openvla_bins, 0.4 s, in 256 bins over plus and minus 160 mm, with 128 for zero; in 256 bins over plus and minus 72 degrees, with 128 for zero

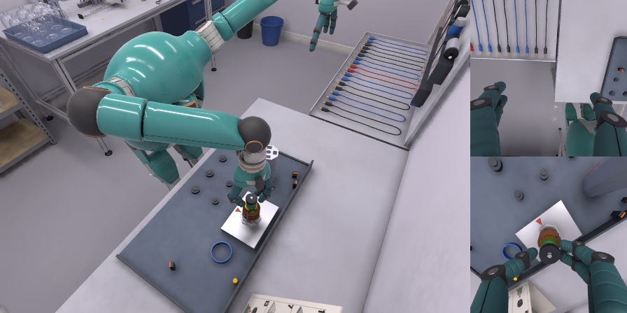R 42 111 694, 3 65 76, 91 -34 25, 33, tips 0 -26 146, 12 24 147, -12 24 147. L 296 -409 911, 2 65 76, -55 64 -54, 126, tips 0 75 145, 12 -74 147, -12 -74 147. Base. Camera 728, -2 -65 -76

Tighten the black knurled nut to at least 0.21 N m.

129 128 127 126 80 72 67 128 128 128 128 128 128 128 128 128 128 128 128 128 128 128 255 128 128 128 128 128 128 128 128 128 128 128 128
